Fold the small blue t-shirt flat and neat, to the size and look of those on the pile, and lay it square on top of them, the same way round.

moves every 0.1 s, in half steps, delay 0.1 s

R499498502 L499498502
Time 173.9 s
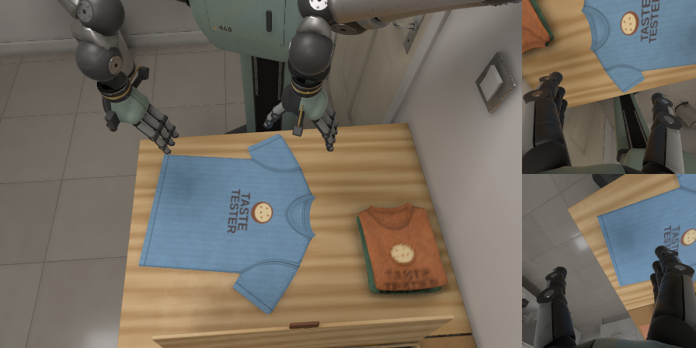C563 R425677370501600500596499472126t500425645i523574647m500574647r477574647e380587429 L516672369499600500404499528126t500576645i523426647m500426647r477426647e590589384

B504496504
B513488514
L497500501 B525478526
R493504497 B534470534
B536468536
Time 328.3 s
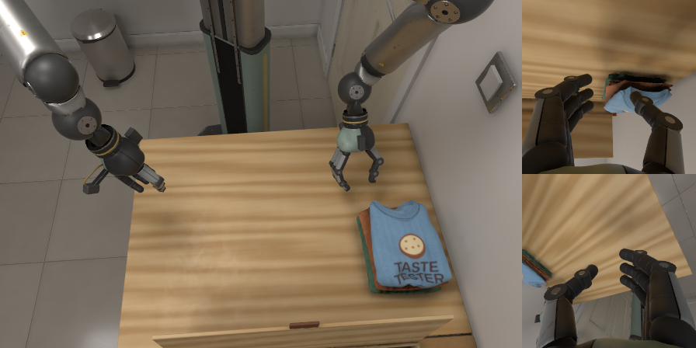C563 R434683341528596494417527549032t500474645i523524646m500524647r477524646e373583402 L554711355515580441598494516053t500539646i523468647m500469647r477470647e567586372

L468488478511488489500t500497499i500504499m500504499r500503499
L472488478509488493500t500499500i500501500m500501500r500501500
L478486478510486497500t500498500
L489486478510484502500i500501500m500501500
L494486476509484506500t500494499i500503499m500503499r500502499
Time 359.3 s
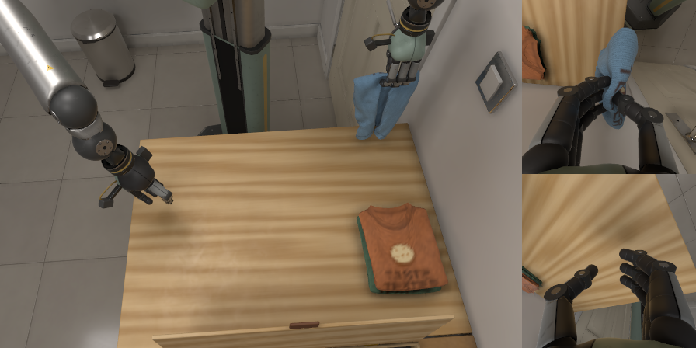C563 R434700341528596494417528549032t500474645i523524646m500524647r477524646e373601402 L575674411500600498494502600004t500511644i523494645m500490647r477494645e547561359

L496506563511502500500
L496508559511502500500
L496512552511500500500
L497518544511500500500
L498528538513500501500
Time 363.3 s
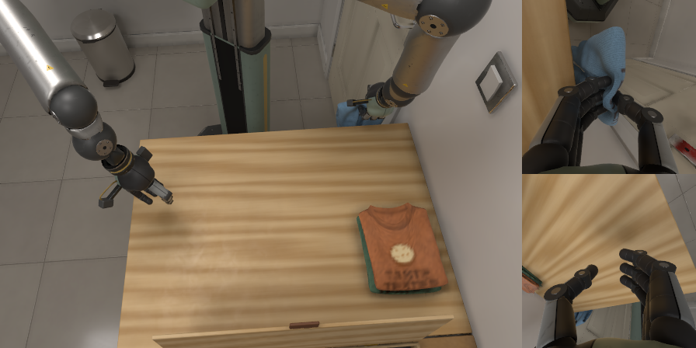C563 R434700341528596494417528549032t500474645i523524646m500524647r477524646e373601402 L575721423497587550495450587003t500511644i523494645m500490647r477495645e562586365

hold
hold
hold
hold
hold
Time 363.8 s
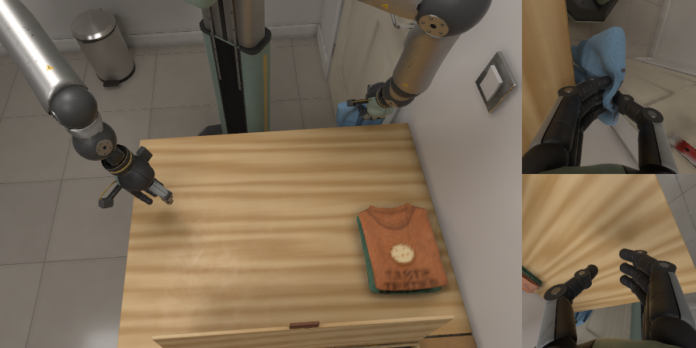C563 R434700341528596494417528549032t500474645i523524646m500524647r477524646e373601402 L575721423497587550495450587003t500511644i523494645m500490647r477495645e562586365

hold
hold
hold
hold
hold
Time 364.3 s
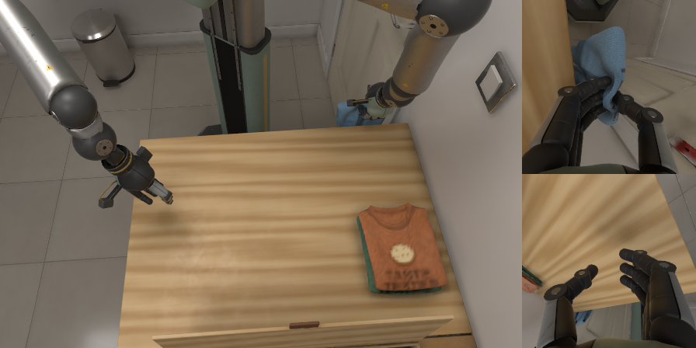C563 R434700341528596494417528549032t500474645i523524646m500524647r477524646e373601402 L575721423497587550495450587003t500511644i523494645m500490647r477495645e562586365

hold
hold
hold
hold
hold
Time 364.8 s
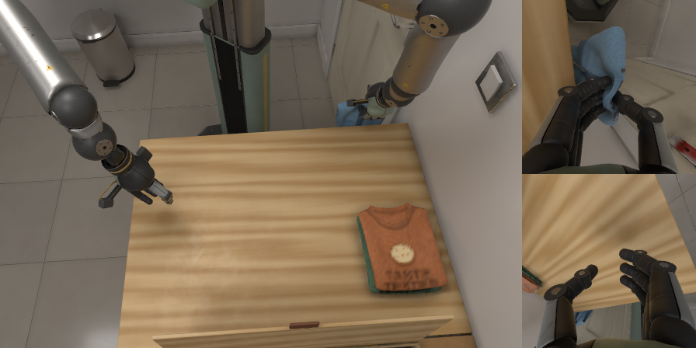C563 R434700341528596494417528549032t500474645i523524646m500524647r477524646e373601402 L575721423497587550495450587003t500511644i523494645m500490647r477495645e562586365

hold
hold
hold
hold
L501500492503500499500
L501502481
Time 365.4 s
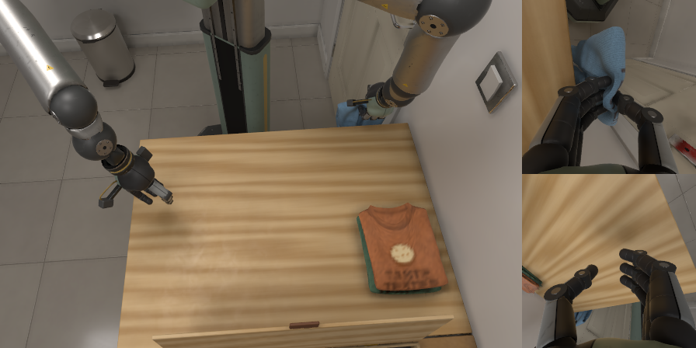C563 R434700341528596494417528549032t500474645i523524646m500524647r477524646e373601402 L575721423497587550495450586003t500511644i523494645m500490647r477495645e562586365

L500502474504500500500
L499502476
L501502477502500501500
L503502477502500501500
L501502477503500499500
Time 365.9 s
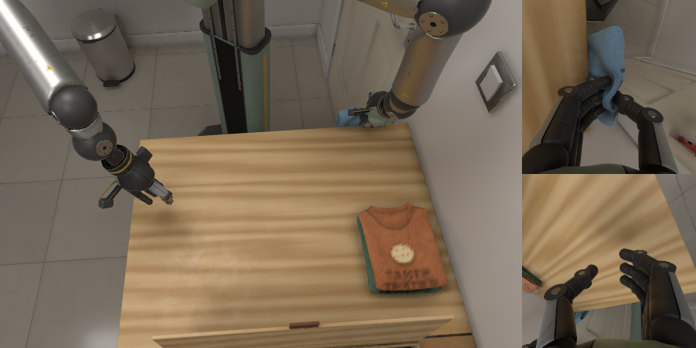C563 R434700341528596494417527549032t500474645i523524646m500524647r477524646e373601402 L575722416497585553495447585003t500511644i523494645m500490647r477495645e562586365

L501502477503500499500
L501502477502502501500
L501502477i500501500
L501502477500500500500
L501502477
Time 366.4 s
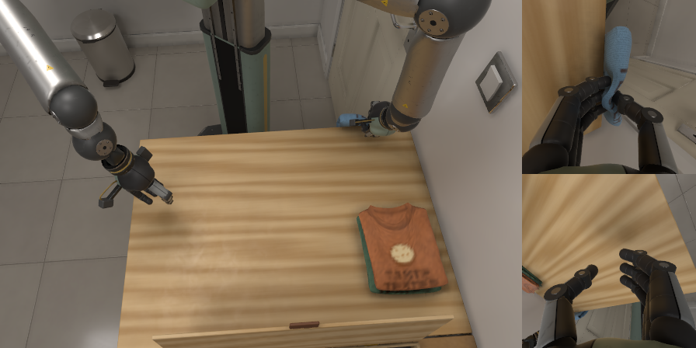C563 R434700341528596494417528549032t500474645i523524646m500524647r477524646e373601402 L576723409497584554496446584003t500511644i523495645m500490647r477495645e562586365

L502500475
L502500475
L502500475
L502502475
L499502476
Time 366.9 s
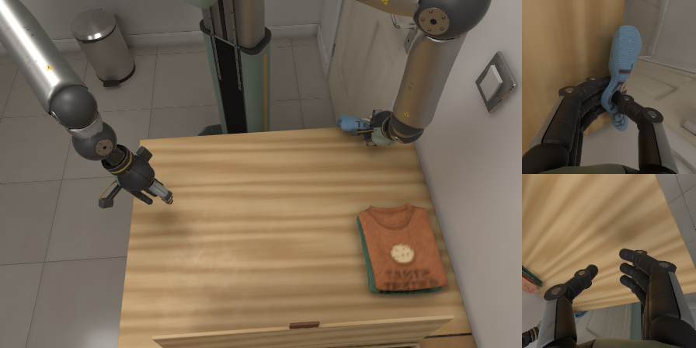C563 R434700341528596494417528549032t500474645i523524646m500524647r477524646e373601402 L576724401497584554495446584003t500511644i523495645m500490647r477495645e562587365

L501500477
L502500475
L500500474
L502500475
L502500475
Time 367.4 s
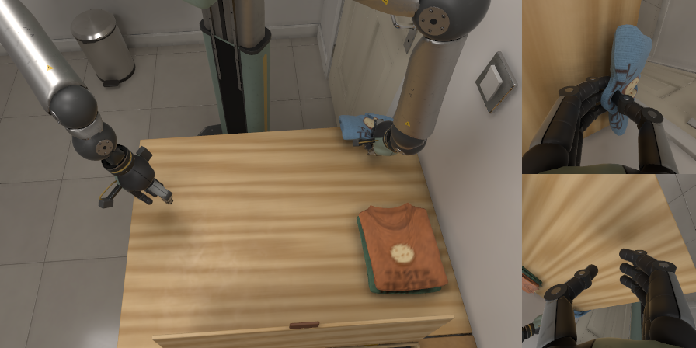C563 R434700341528596494417528549032t500474645i523524646m500524647r477524646e373601402 L576724394497584554495446584003t500511644i523495646m500490647r477495645e562588365

L501500477
L500500478
L501500487
hold
hold
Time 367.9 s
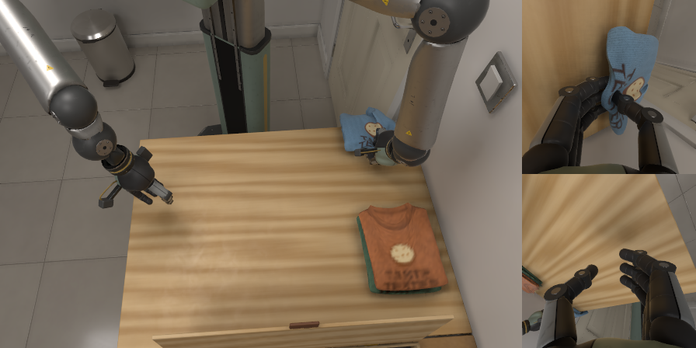C563 R434700341528596494417528549032t500474645i523524646m500524647r477524646e373601402 L577725388497584554495446584003t500511644i523495646m500490647r477495645e562589365

hold
L499498502
hold
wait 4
L501498487
L502498473498500499500
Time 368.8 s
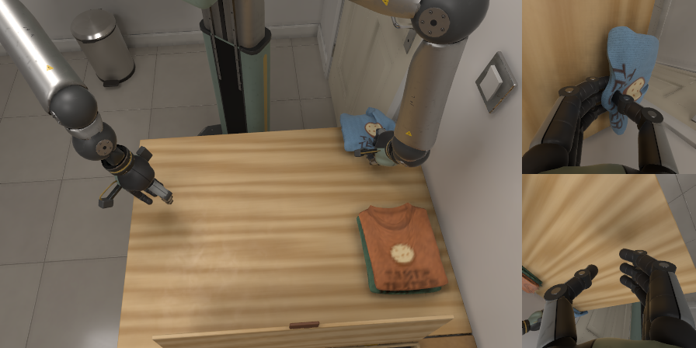C563 R434700341528596494417528549032t500474645i523524646m500524647r477524646e373601402 L577725388497584554495446584003t500511644i523495646m500490647r477495645e562589365

L502496468
L500496468496500500500
L501496470494500500500
L501494470
L502494473496500500500
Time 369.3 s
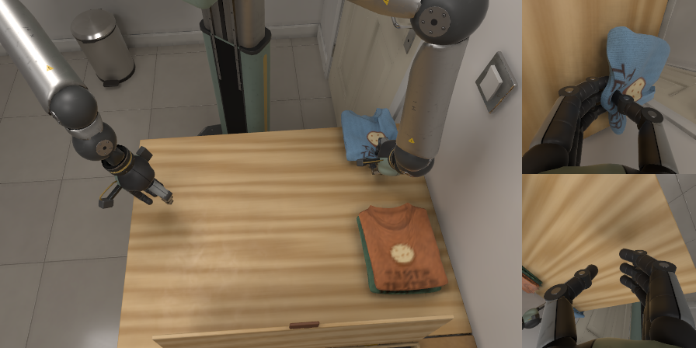C563 R434700341528596494417527549032t500474645i523524646m500524647r477524646e373601402 L577724379497586551495449586003t500511644i523495646m500490647r477495645e562589365

L502494475494500500500
L502494475494500500500
L501494477494500500500e494498493
L500494478494500500500
L500494478492500499500
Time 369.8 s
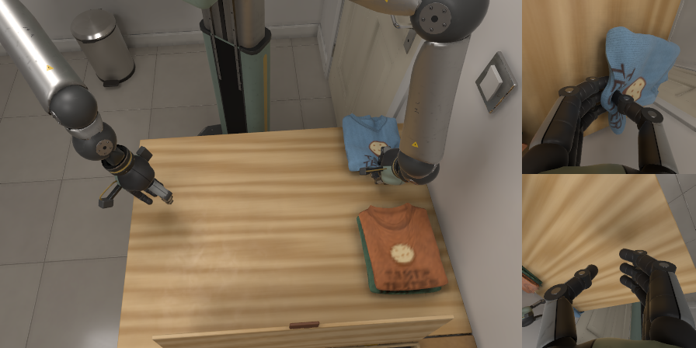C563 R434700341528596494417527549032t500474645i523524646m500524647r477524646e373601402 L578723371497588547495453588003t500511644i523495646m500490647r477495645e561588364

L500492478489500500500
L501490481489500500500
L500490483489500500500r500501500
L502490484490500498500
L501488481490500498500
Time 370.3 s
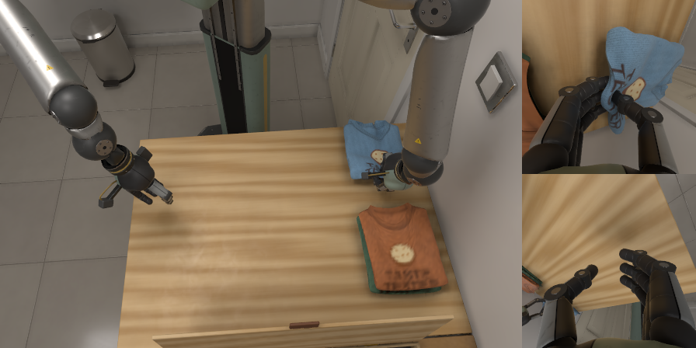C563 R434700341528596494417528549032t500474645i523524646m500524647r477524646e373601402 L578722364498592539495461592003t500510644i523495646m500490647r477495645e560583363

L500490483491500501500m500506498
L501490481491500501500
L502490479489500500500
L501490481489500500500
L499490482490500498500
